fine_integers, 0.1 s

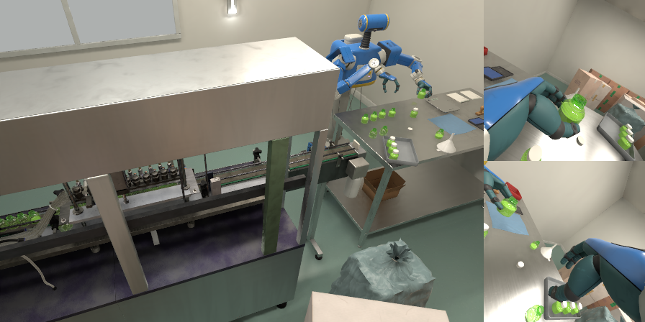R 521 -75 1182, 32 10 -94, 77 55 32, 52, tips 15 13 124, 21 80 125, 4 80 125. L 520 233 1102, 53 -78 -35, -83 -56 0, 42, tips 16 -16 124, 22 -73 125, 5 -73 125. Base. Camera 2154 -1717 2236, -73 25 -63, 32 95 0
52087,-7510,118210,13466,25432,3569,5193,1491,1307,12402,2127,7993,12548,414,8007,12511,51985,23290,110187,19552,-10393,13677,4220,1603,-1608,12433,2151,-7316,12547,481,-7340,12480,0,0,0

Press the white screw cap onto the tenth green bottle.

52022,-7053,118280,13443,25422,3543,5213,1474,1291,12401,2152,8021,12550,418,8013,12507,51941,23717,110120,19527,-10373,13699,2724,1951,-4721,11625,2038,-4944,11852,425,-6551,12236,27,116,2
